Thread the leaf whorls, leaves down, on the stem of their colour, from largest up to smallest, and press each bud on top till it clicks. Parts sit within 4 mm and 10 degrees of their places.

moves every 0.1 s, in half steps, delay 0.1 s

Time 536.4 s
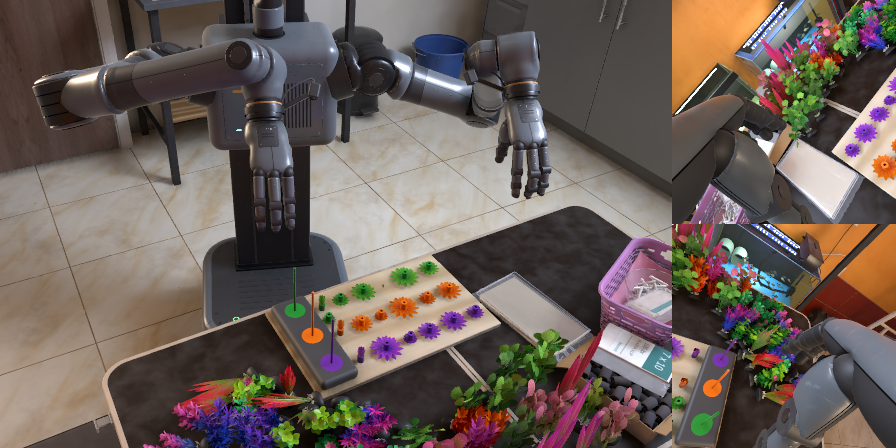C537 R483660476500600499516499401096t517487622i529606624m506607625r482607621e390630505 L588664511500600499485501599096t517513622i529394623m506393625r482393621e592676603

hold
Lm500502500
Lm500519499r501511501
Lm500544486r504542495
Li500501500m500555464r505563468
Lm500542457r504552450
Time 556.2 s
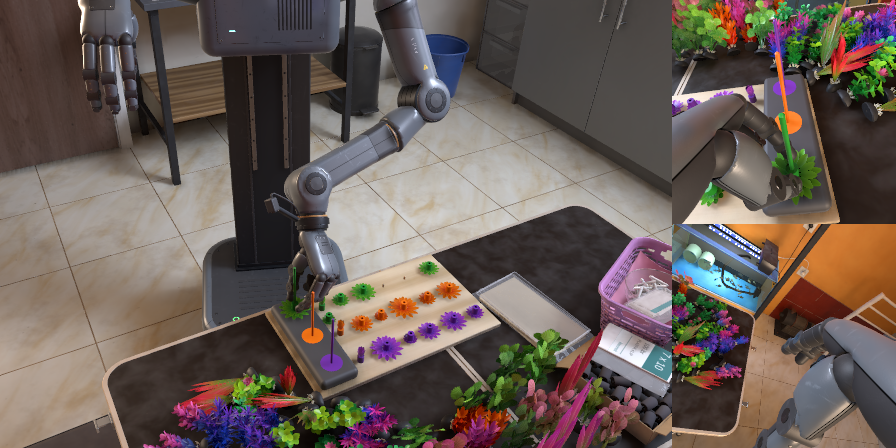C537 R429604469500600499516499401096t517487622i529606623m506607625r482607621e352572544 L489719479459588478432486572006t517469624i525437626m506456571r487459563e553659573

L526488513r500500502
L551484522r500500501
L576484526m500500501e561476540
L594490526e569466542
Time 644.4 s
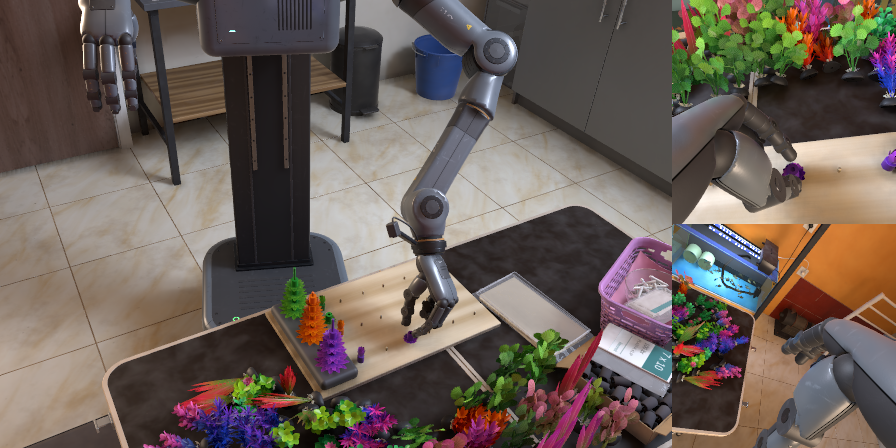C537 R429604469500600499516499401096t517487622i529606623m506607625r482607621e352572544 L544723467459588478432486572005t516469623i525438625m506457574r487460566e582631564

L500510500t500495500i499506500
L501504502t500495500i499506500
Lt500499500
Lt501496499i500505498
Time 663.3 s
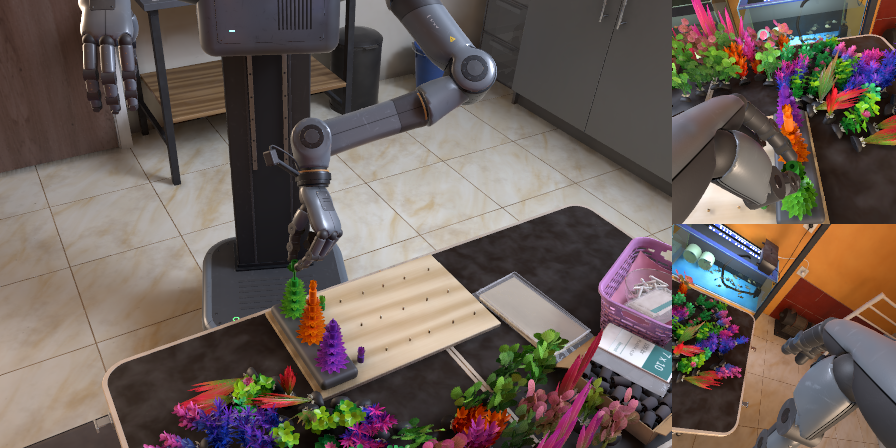C537 R429604469500600499516499401096t517487622i529606623m506607625r482607621e352572544 L489694479459588478432486572001t517466623i525441625m506456568r487458560e570635551

L500520500
L500538500t500497499r500500501e491510500
L500530500t500499500i500501500e492506498
L500510500t500501500i500499500r500500499
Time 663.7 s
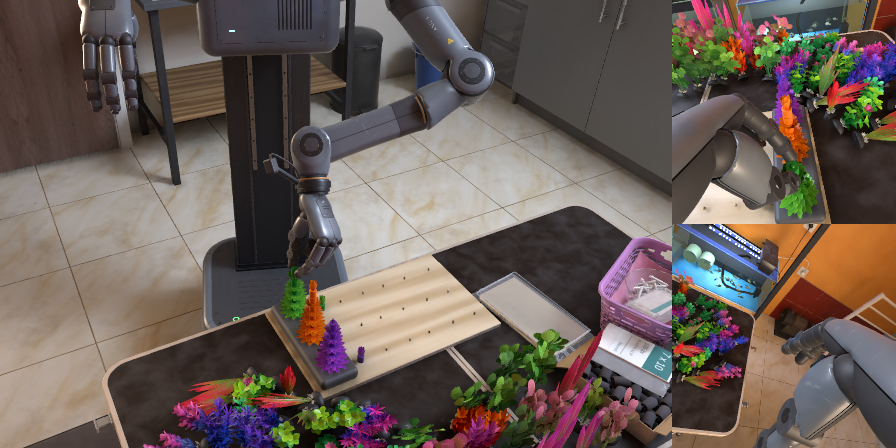C537 R429604469500600499516499401096t517487622i529606623m506607625r482607621e352572544 L489699479459588478432486572001t516466623i525441625m506456568r487458561e569636551

L500502500i500498500r500500499
Lt500502500
hold
Li500499500m500500501r500500501
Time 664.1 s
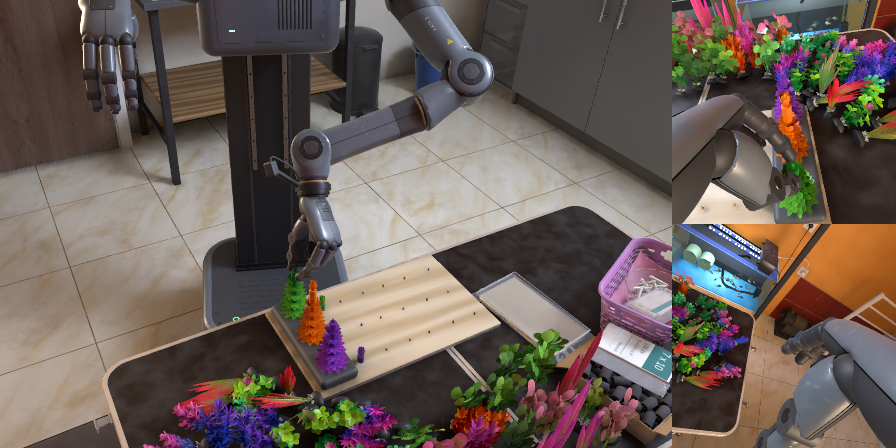C537 R429604469500600499516499401096t517487622i529606623m506607625r482607621e352572544 L489699479459588478432486572003t516468623i525439625m506456568r487458560e569636551

L501498502t500502500i500497500m500500504r500501504
L515494510t501505500i501495500m500500505r500501505
L534496520m500500505r500501505
L551514531
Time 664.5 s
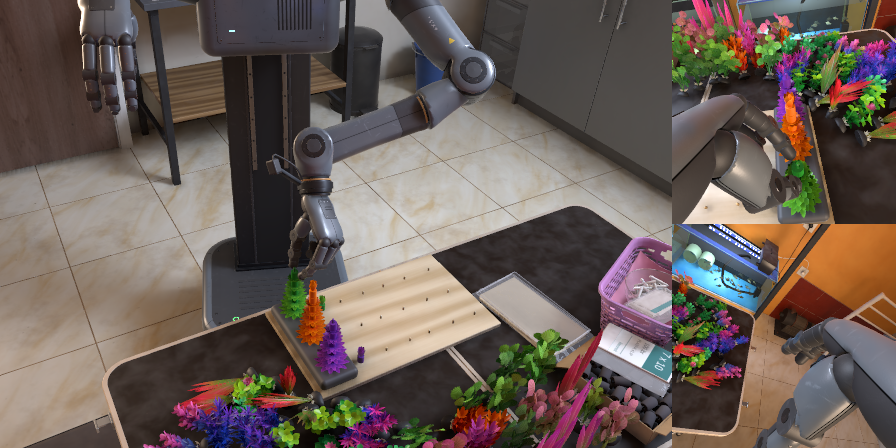C537 R429604469500600499516499401096t517487622i529606623m506607625r482607621e352572544 L492699480459588478432486572008t517471623i525436625m506456572r487459564e570636552

L555538538e535492542
L544564535m500500501r500500501e520504537
L531578527e502518529
L517570518e494520517
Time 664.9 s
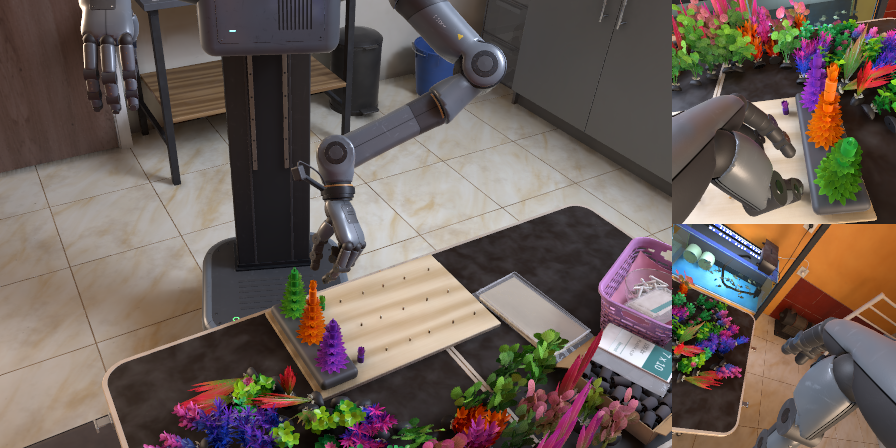C537 R429604469500600499516499401096t517487622i529606623m506607625r482607621e352572544 L502708488459588478432486572011t517473623i525434625m506456574r487460566e577635560

L508548510
L502524504
hold
hold
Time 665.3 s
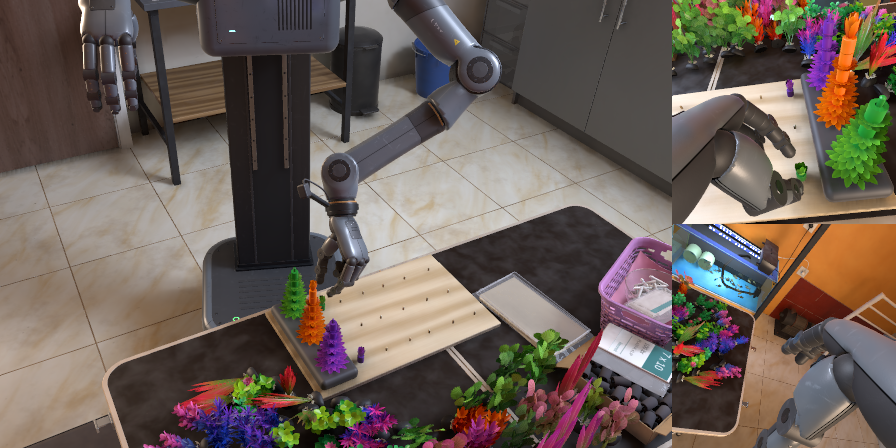C537 R429604469500600499516499401096t517487622i529606623m506607625r482607621e352572544 L503717489459588478432486572011t517473623i525434625m506456575r487460567e576638563

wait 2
L497506490
L495516482
L494526485
L496532493
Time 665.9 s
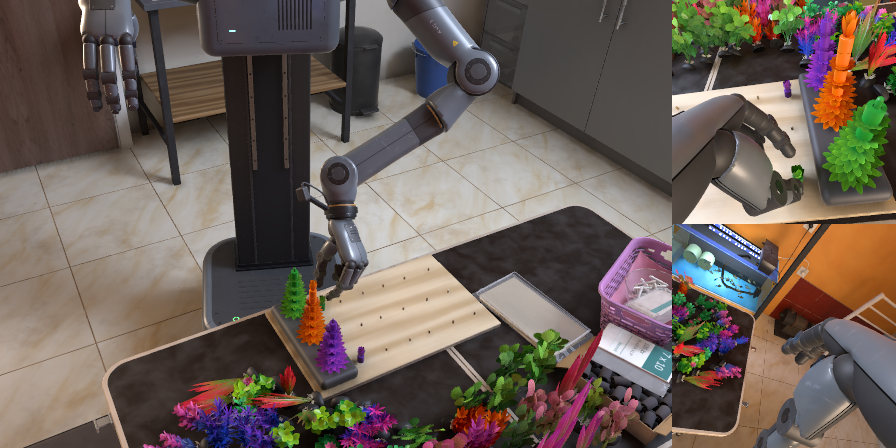C537 R429604469500600499516499401096t517487622i529606623m506607625r482607621e352572544 L503719487459588478432486572011t517473623i525434625m506456575r487460567e574639562

L499532498
L498526501t500498500i500503500
L500516500t500496500i500505500
L500506500t500496500
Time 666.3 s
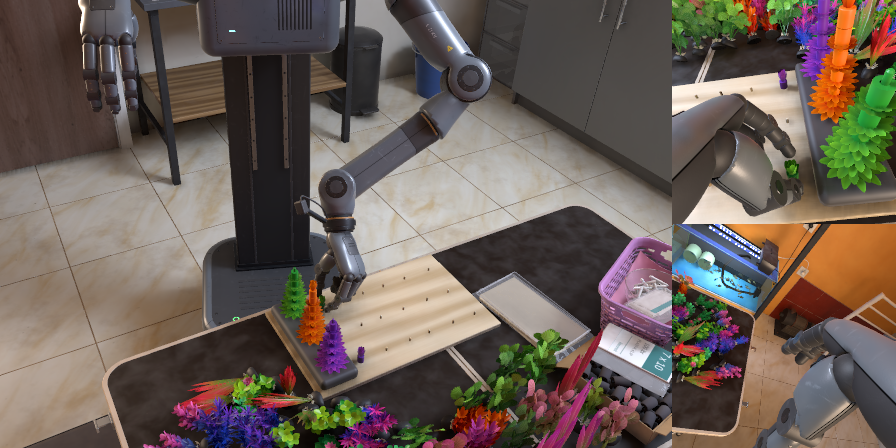C537 R429604469500600499516499401096t517487622i529606623m506607625r482607621e352572544 L502725486459588478432486572011t517473623i525435625m506456575r487460567e571642562

Lt500496500i500505500
Lt500497500i500505500
Lt500497500i500505500
Lt500497500i500505500
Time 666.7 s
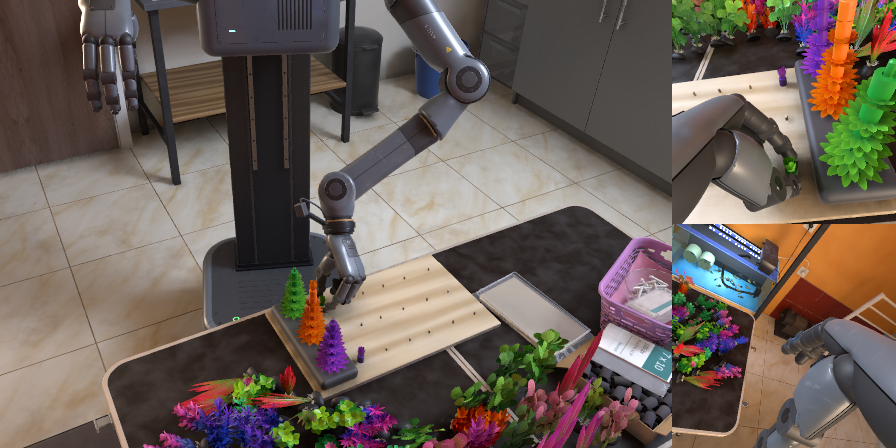C537 R429604469500600499516499401096t517487622i529606623m506607625r482607621e352572544 L502726486459588478432486572003t517468623i525441625m506456575r487460567e571643562

L500498500t500499500i500502499
L500488500t501495499i500506498m500500498r500500498e506490494
L500474500t501494498i500506497m500500497r500500497e510484492
L500454500t501492498i500507498m500500497e516480496
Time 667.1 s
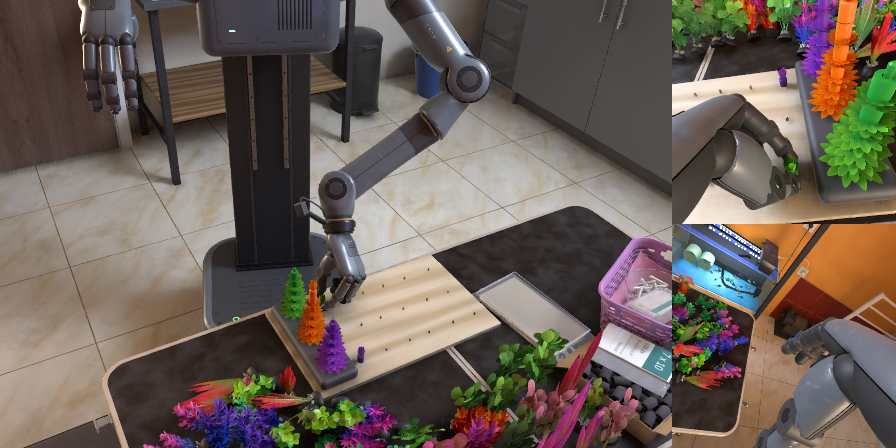C537 R429604469500600499516499401096t517487622i529606623m506607625r482607621e352572544 L502725486459588478432486572001t517468624i524443625m506456574r487460566e571642562

L496438497m500500497r500500497e519478494
L490418494i499507498m500500497r500500497e519472489
L485404490i499508497m500500497e516468484
L481400486m500500497r500500497e511468478
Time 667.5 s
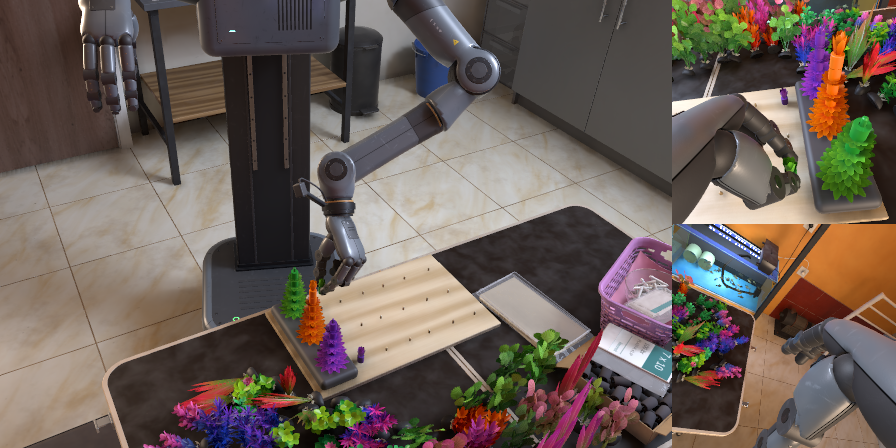C537 R429604469500600499516499401096t517487622i529606623m506607625r482607621e352572544 L501712486459588478432486572000t516466623i524443625m506456570r487459562e575637560

L478406485m500500497e504474475
L476430486t502492498m500500497r500499497e497484474
L479458487e492492477
L486480492m500500497r500499498
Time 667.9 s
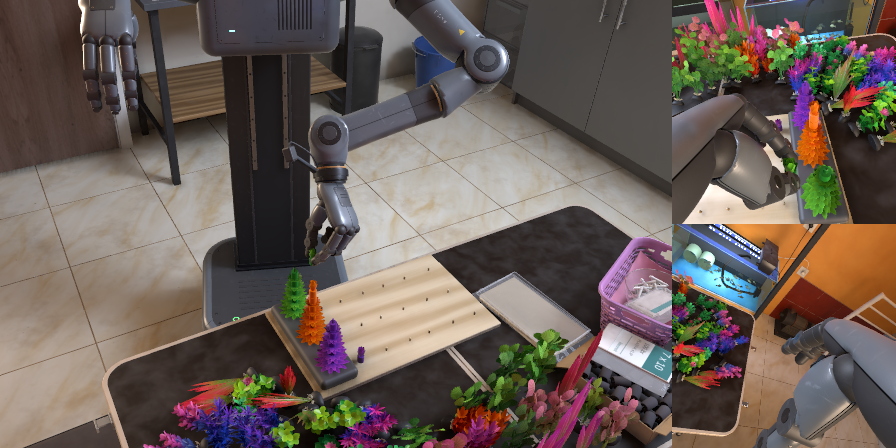C537 R429604469500600499516499401096t517487622i529606623m506607625r482607621e352572544 L497693483459588478432486572000t516466623i524444625m506456566r487459559e577631556

hold
hold
Lm500499499r500499499
L497500499
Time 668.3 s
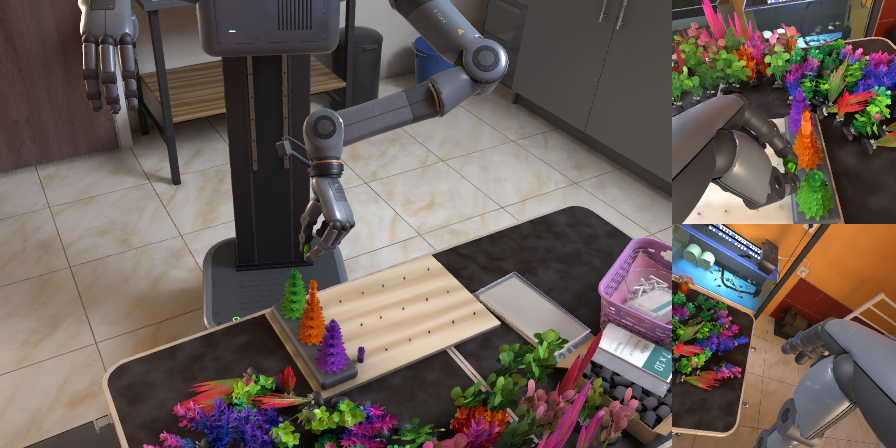C537 R429604469500600499516499401096t517487622i529606623m506607625r482607621e352572544 L495690482459588478432486572000t516466623i524444625m506456564r487458557e576631554

L484502491
L470502482
L472504483
L480506488
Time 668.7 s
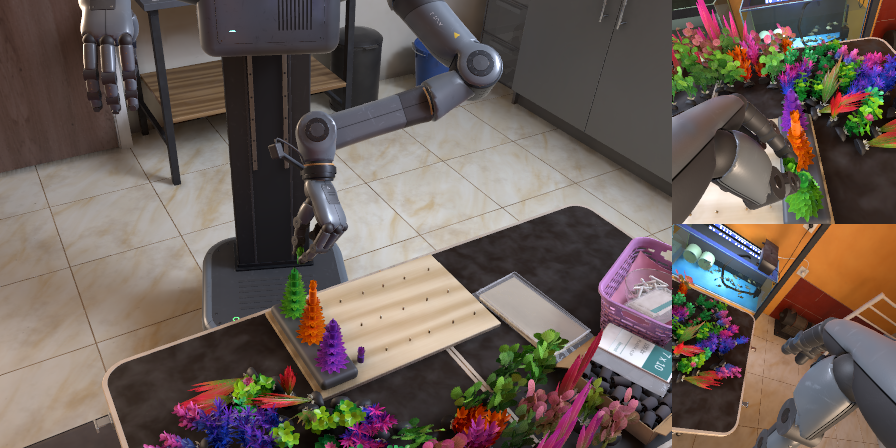C537 R429604469500600499516499401096t517487622i529606623m506607625r482607621e352572544 L491691480458588478432486572000t516466623i524444625m506455563r486457556e573632552

L490510494
L497510499
L501512502
L501512502
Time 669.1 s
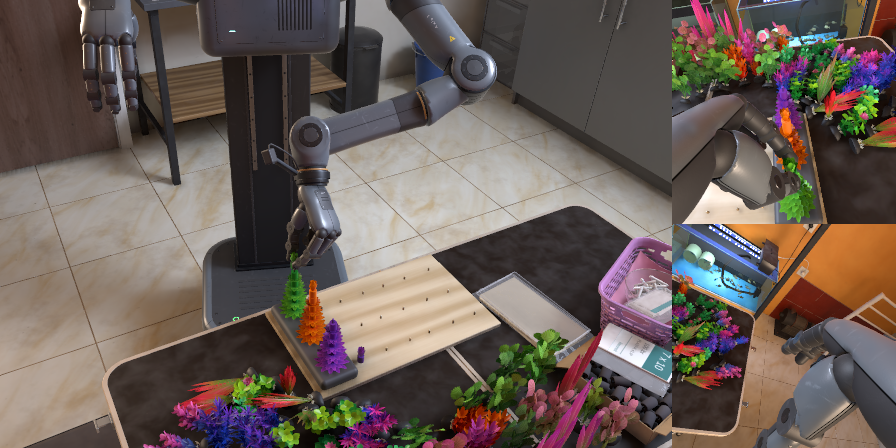C537 R429604469500600499516499401096t517487622i529606623m506607625r482607621e352572544 L489693478459588478432486572000t516466623i524444625m506455563r486457556e570634550

hold
L500502500
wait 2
L502502499t503488496i499512495m500500501r500500501
Lt504483494i499516493
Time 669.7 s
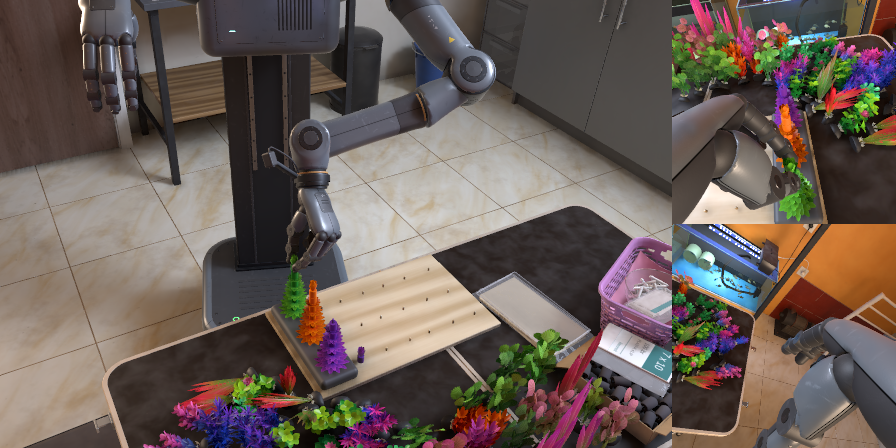C537 R429604469500600499516499401096t517487622i529606623m506607625r482607621e352572544 L489694479459588478432486572000t516466623i524444625m506455563r486457556e570635551

L500506500
L500508500r500500499
L500510500i499516493e498498496
L500514500m500500499
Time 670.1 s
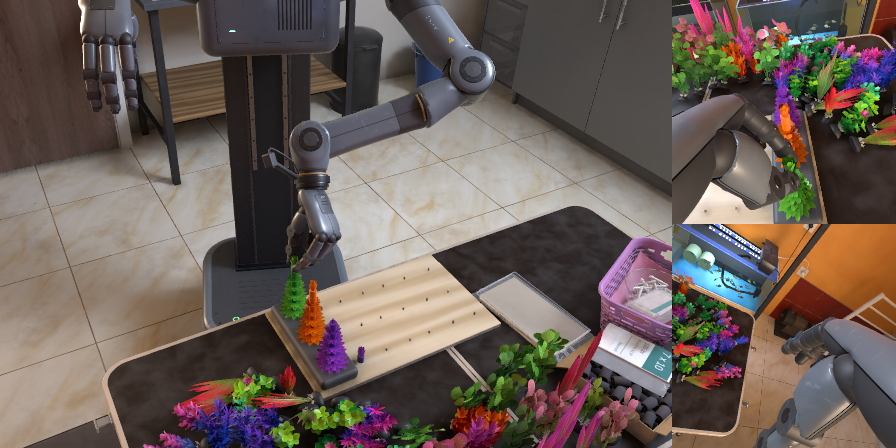C537 R429604469500600499516499401096t517487622i529606623m506607625r482607621e352572544 L489695478458588478432486572000t516465623i524444625m506455564r486457557e569635551

L503516501
hold
L501514502
hold
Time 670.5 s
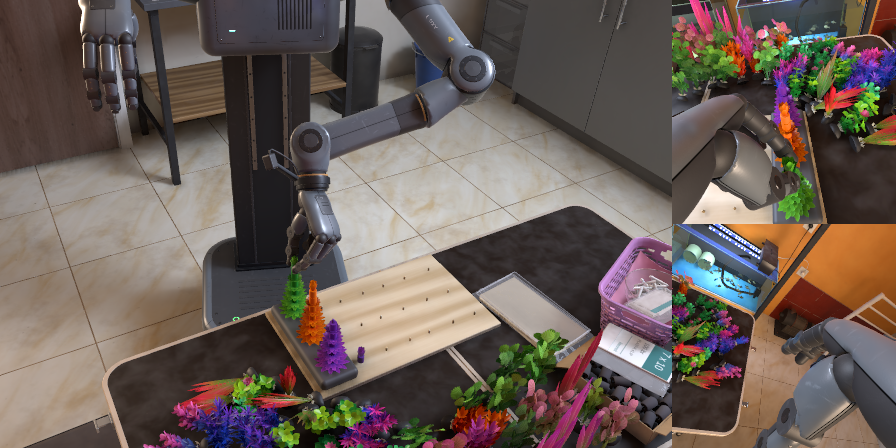C537 R429604469500600499516499401096t517487622i529606623m506607625r482607621e352572544 L489695478458588477432486572000t516466623i524445624m506455563r486457556e570635550

hold
L501506502
L501502502
L500498500
L501496502
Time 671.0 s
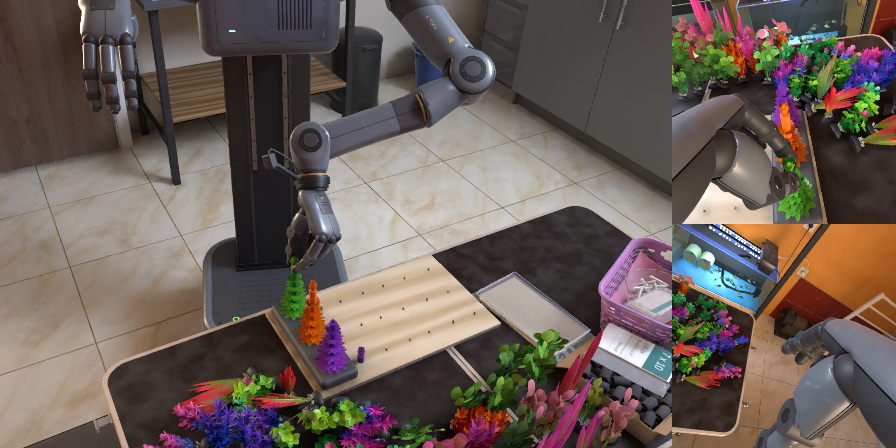C537 R429604469500600499516499401096t517487622i529606623m506607625r482607621e352572544 L489695478458588477432486572000t516466623i524445624m506455563r486457556e570635550

L501496502
L500496500
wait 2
L501498502t502491498i499508497
L501500502t501500500i500501500
L501502502t500501500i500499500
Lt500502500i500499500
Lt500502500i500498500
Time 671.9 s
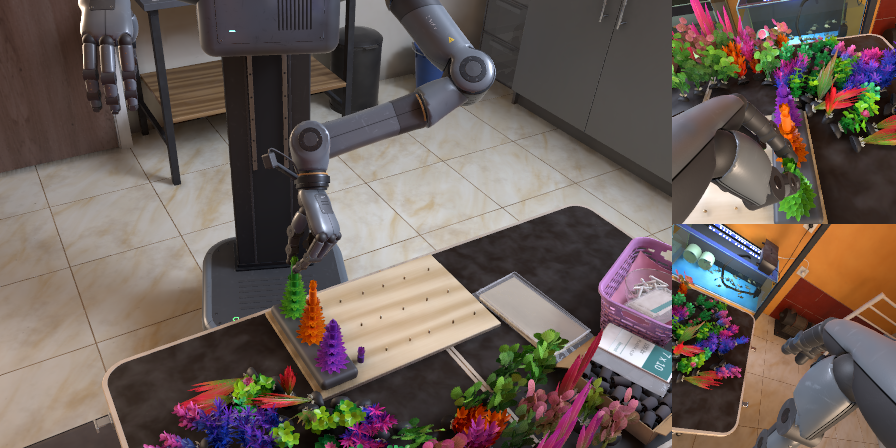C537 R429604469500600499516499401096t517487622i529606623m506607625r482607621e352572544 L489695478459588478432486572002t516468623i524443625m506455563r486457556e570635550

L500500500t500502500i500498500
Lt501506500i501491500m500501504r500501504
Lt501504500m500500506r500501505
L500500500t501503500m500500506r500500506
Li500498500m500500506r500501506
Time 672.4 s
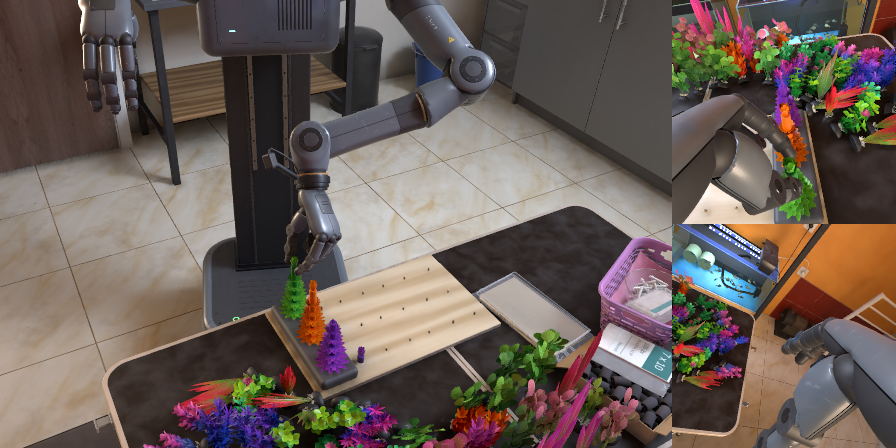C537 R429604469500600499516499401096t517487622i529606623m506607625r482607621e352572544 L489695479459588478432486572010t516472623i525436625m506456566r487458559e570635550

L506498503m500500505
L520494512m500500505r500501504
L541496512m500500503e531482519
L563508497e538474523
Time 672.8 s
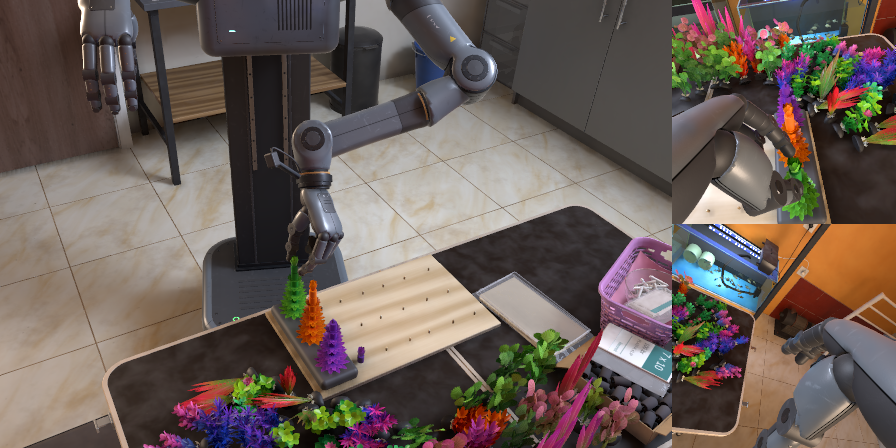C537 R429604469500600499516499401096t517487622i529606623m506607625r482607621e352572544 L491695479459588478432486572012t517473623i525434625m506456573r487459565e571634552

L575524475e532476521
L572538453e517486511
L564546442e502496499
L558548436e492502490
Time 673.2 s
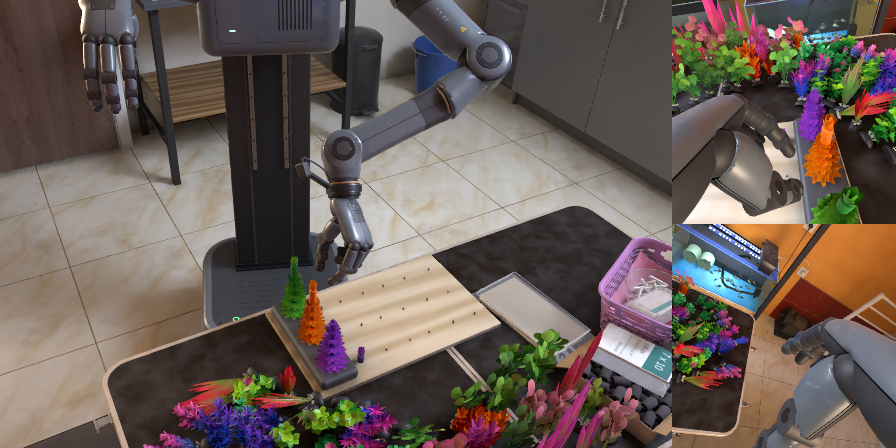C537 R429604469500600499516499401096t517487622i529606623m506607625r482607621e352572544 L505699475459588478432486572012t517473623i525434625m506456575r487459567e578630556

L555550438e486506487
L552554442e480512484
L545554450e478516485
L529546466e477516487
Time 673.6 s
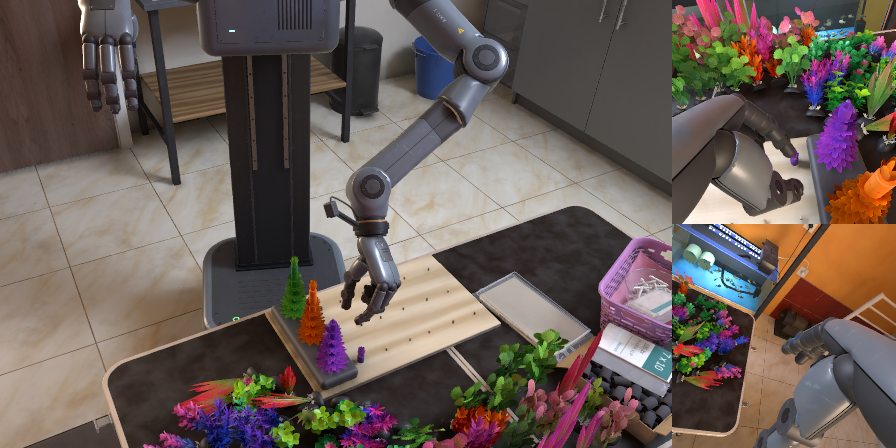C537 R429604469500600499516499401096t517487622i529606623m506607625r482607621e352572544 L517710461458588478432486572012t517473623i525434625m506456575r487459567e575631553

L514532481
L508514493
hold
hold
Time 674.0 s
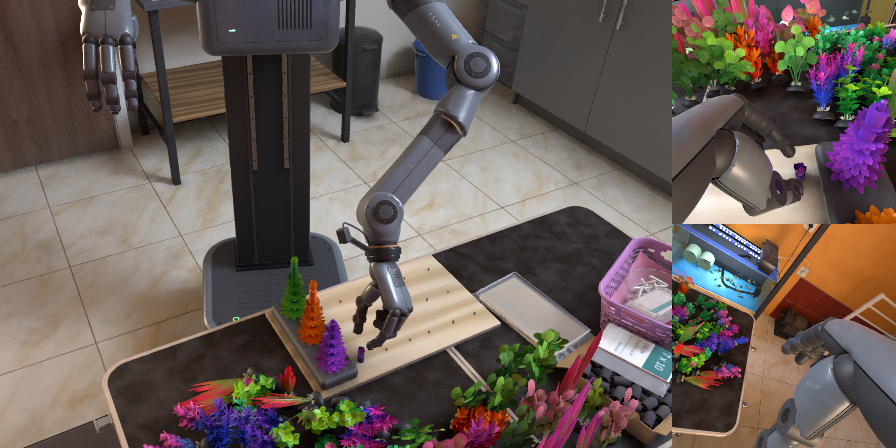C537 R429604469500600499516499401096t517487622i529606623m506607625r482607621e352572544 L522717456458588478432486572012t517473623i525434625m506456575r487459567e572633551

hold
L497508490
L492516482
L493524483
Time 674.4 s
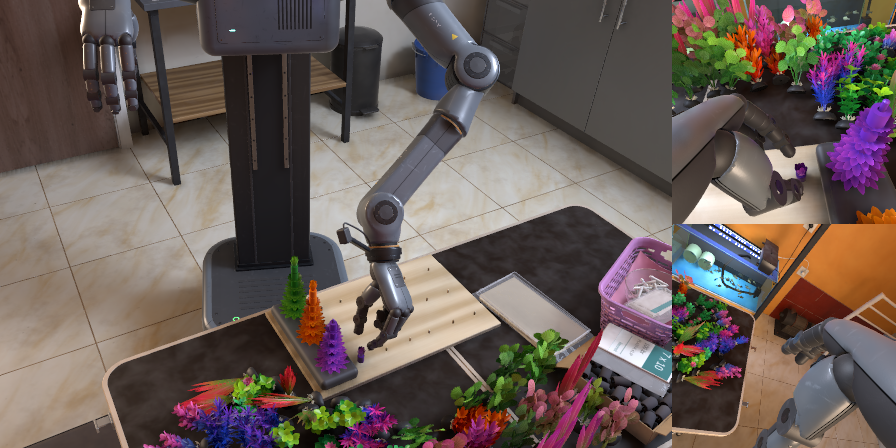C537 R429604469500600499516499401096t517487622i529606623m506607625r482607621e352572544 L522718455458588478432486572012t517473623i525434625m506456575r487459567e571634551

L496532493
L497532499
L500526500t500498500i500503500
L500514500t500496500i499505500
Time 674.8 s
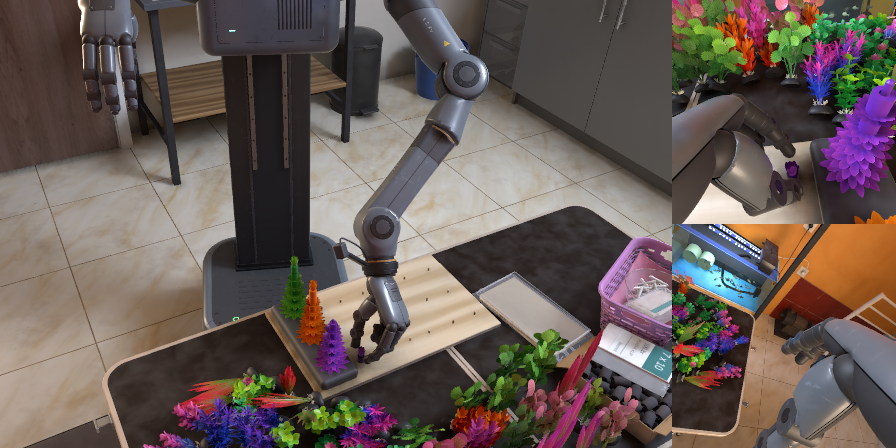C537 R429604469500600499516499401096t517487622i529606623m506607625r482607621e352572544 L520724453458588478432486572012t517473623i525434625m506456575r487459567e566637550

L500506500t500496500i499505500
Lt500496500i499505500
Lt500496500i499506500
Li499506500
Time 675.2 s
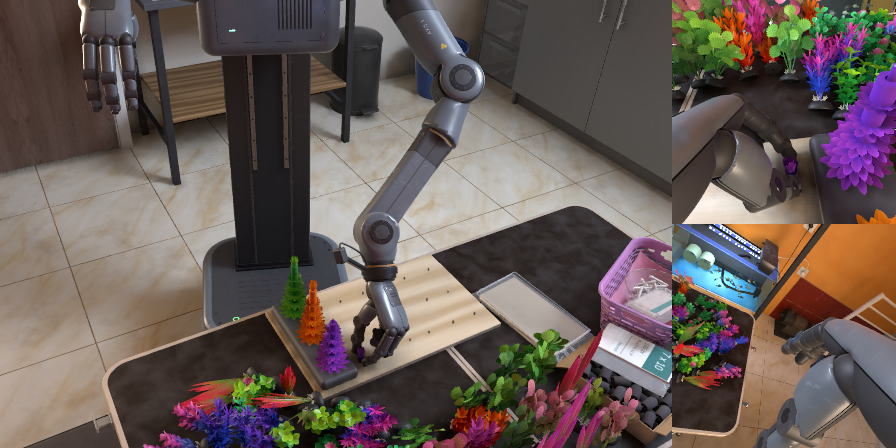C537 R429604469500600499516499401096t517487622i529606623m506607625r482607621e352572544 L520726453458588478432486572005t517469623i525439625m506456575r487459567e565639550

Lt500496500i499506500
L501498502t501498500i500503499
L501488502t501494498i500506497m500500498r500500498
L500474500t501493498i499507497m500500497r500500497
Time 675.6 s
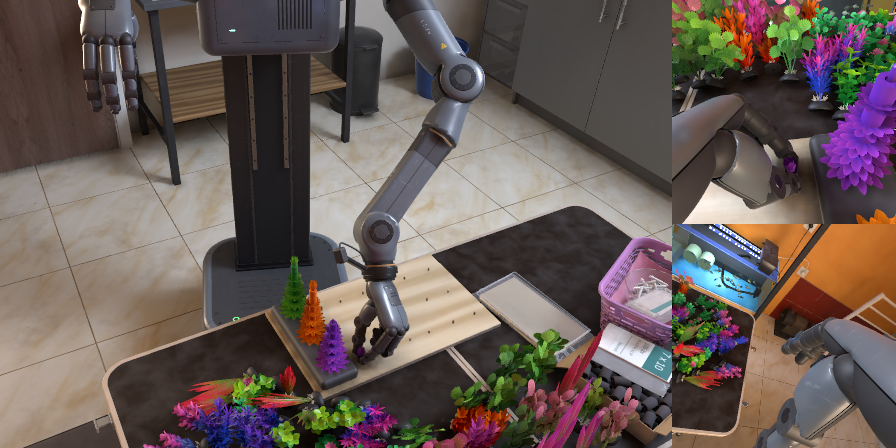C537 R429604469500600499516499401096t517487622i529606623m506607625r482607621e352572544 L521726453458588478432486572001t517467624i524443626m506456575r487459567e565638550

L499454498t501492498i499509497e524474494
L497438499t501492498m500500497r500500497e530464493
L491418496i499509497m500500497r500500497e529458491
L484404491t502491498m500500497e525456488
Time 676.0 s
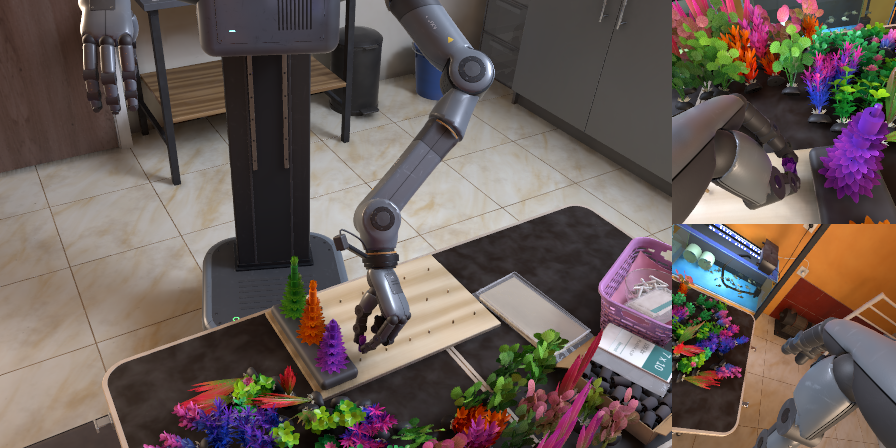C537 R429604469500600499516499401096t517487622i529606623m506607625r482607621e352572544 L520717453459588477432486572000t516466623i524444625m506456572r487459563e570634549

L478400489m500500497r500500497e519456485
L475406488m500500497e514460483
L474428487e504472482
L477458487m500500497r500499497e495484482
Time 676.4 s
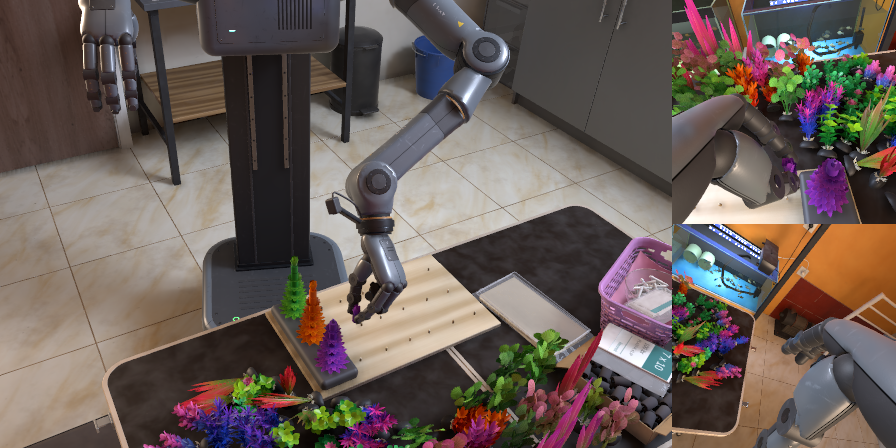C537 R429604469500600499516499401096t517487622i529606623m506607625r482607621e352572544 L516696451458588477432486572000t516466624i524444625m506456568r487459560e574624547

L486480492
hold
L501500502t503492498m500499498r500499499
hold
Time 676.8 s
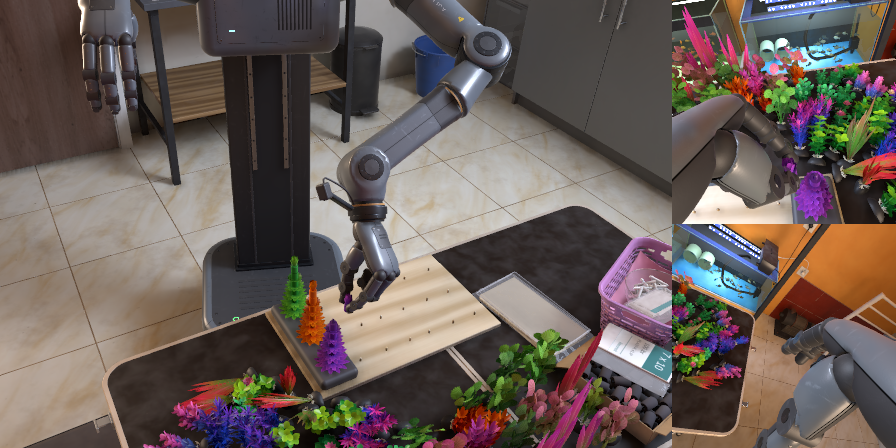C537 R429604469500600499516499401096t517487622i529606623m506607625r482607621e352572544 L513690449459588478432486572000t516466624i524444625m506456565r487458557e574622544

L497500499
L484502491
L470502482
L471504484
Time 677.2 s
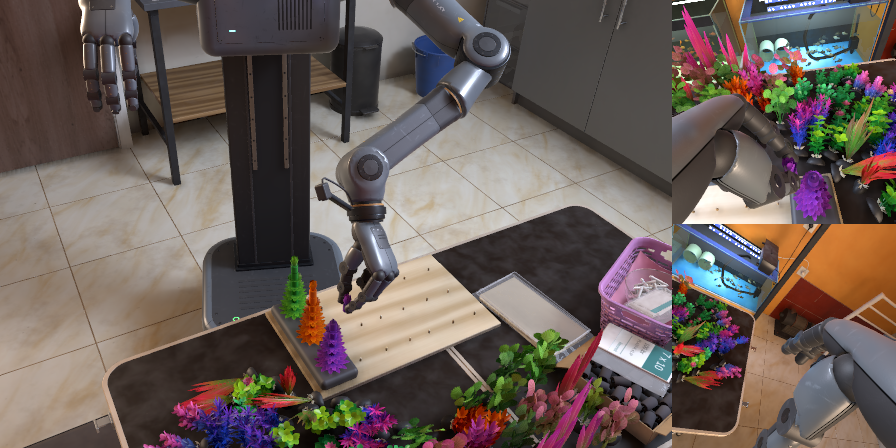C537 R429604469500600499516499401096t517487622i529606623m506607625r482607621e352572544 L512691449458588478432486572000t516466624i524444625m506455563r486457557e573623544

L478506489
L489510497
L497510499
L502512499
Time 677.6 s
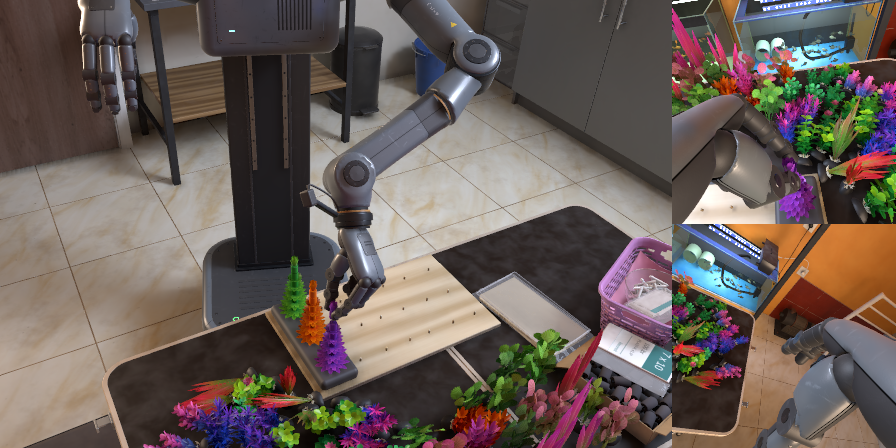C537 R429604469500600499516499401096t517487622i529606623m506607625r482607621e352572544 L507692446458588478432486572000t516466624i524444625m506455563r486457557e568625541

L500512500
hold
hold
hold
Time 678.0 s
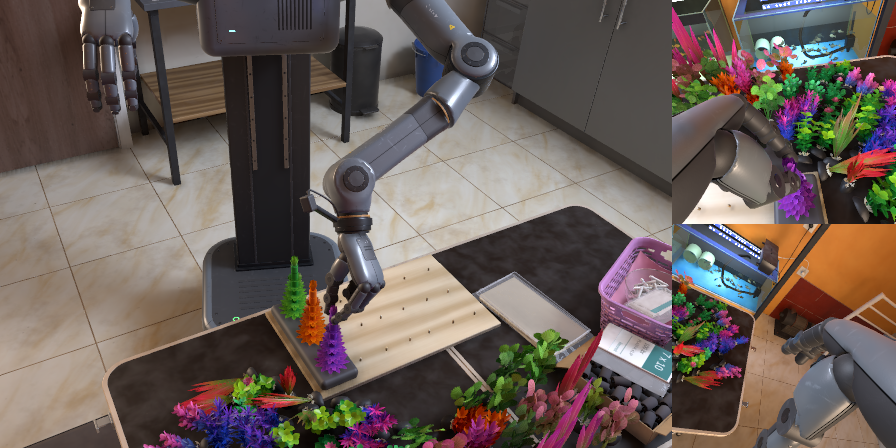C537 R429604469500600499516499401096t517487622i529606623m506607625r482607621e352572544 L507694446458588478432486572000t516466624i524444625m506455563r486457557e568626541

L500502500t503487496i499513495m500500501
L500504500t503483494i498517493
L500506500
L500508500t504482494i499518492
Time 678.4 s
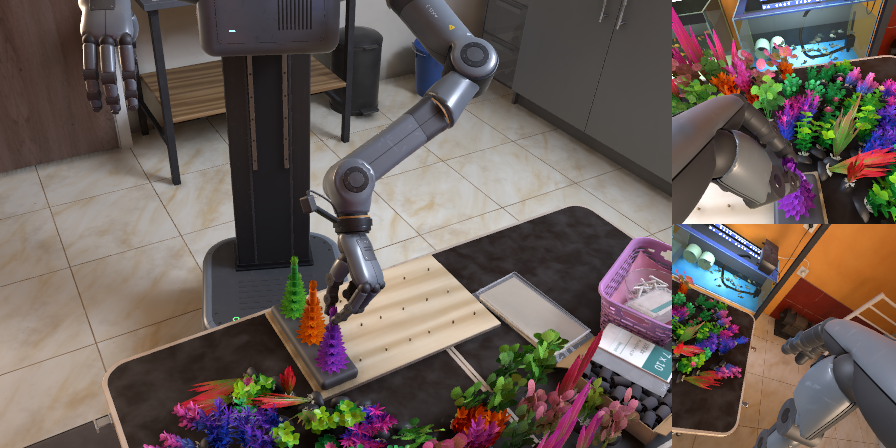C537 R429604469500600499516499401096t517487622i529606623m506607625r482607621e352572544 L507695446458588478432486572000t516466623i524444625m506455564r486457557e568626541

L501512502t504483494m500500499
L501514502
L501516502
hold
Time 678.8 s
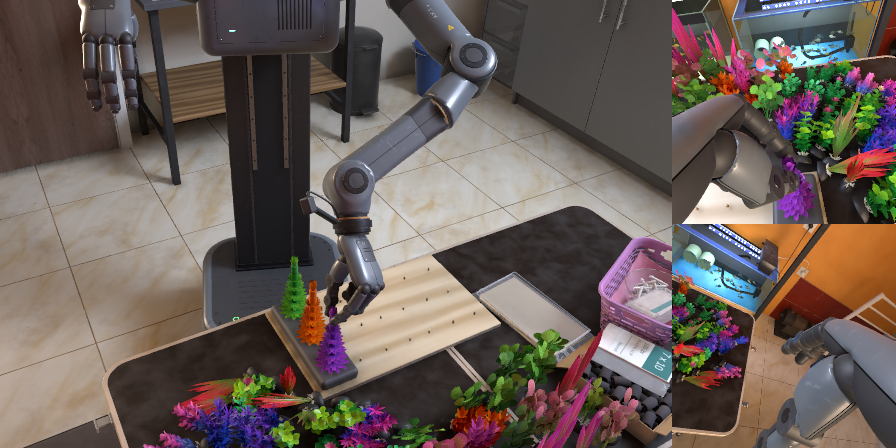C537 R429604469500600499516499401096t517487622i529606623m506607625r482607621e352572544 L507695446458588477432487572000t515465623i524445625m506455563r486457557e567627541

L501514502
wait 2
L502508504
L502500504
L501498502
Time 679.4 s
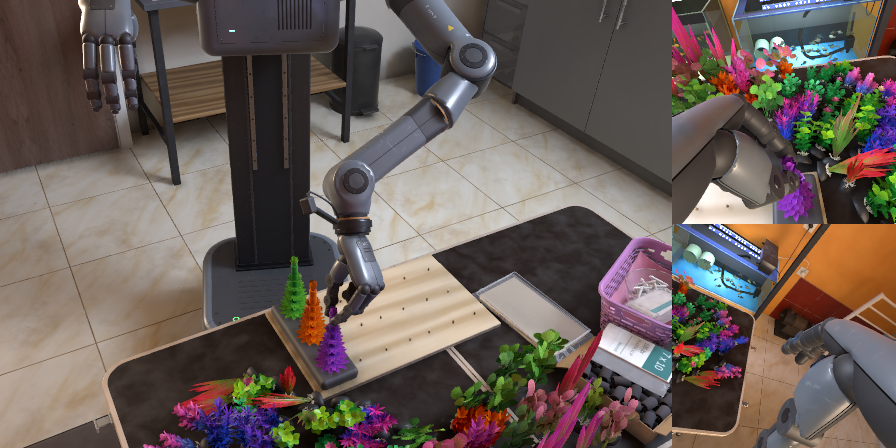C537 R429604469500600499516499401096t517487622i529606623m506607625r482607621e352572544 L507695446458588477432486572000t515465623i524445625m506455563r486457557e567627541

L501496502
L501494502
L501494502t506483494e503490496
hold
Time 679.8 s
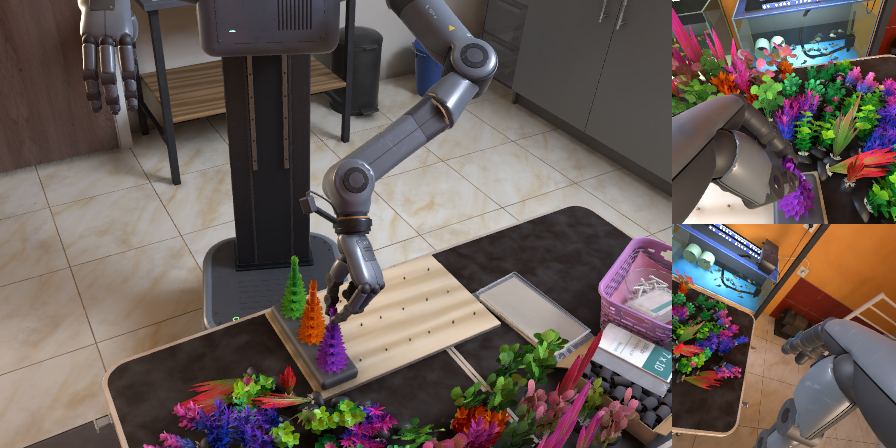C537 R429604469500600499516499401096t517487622i529606623m506607625r482607621e352572544 L507695446459588478432486572000t515465623i524445625m506455563r486457557e568626541

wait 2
L500498500t504487496i499514495
L500500500t502496499i500505499
Lt500501500i500499500
Lt500501500
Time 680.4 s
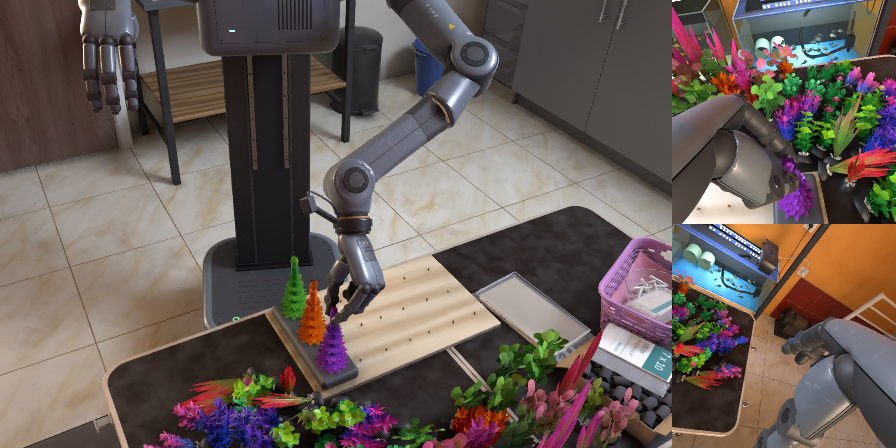C537 R429604469500600499516499401096t517487622i529606623m506607625r482607621e352572544 L507695446459588478432486572000t515465623i524444626m506455563r486457557e568625541

Lt500502500i500499499
Lt500502500i500498500
Lt501505500i501493500m500500502r500501502
Lt501507500i501491500m500501506r500501505
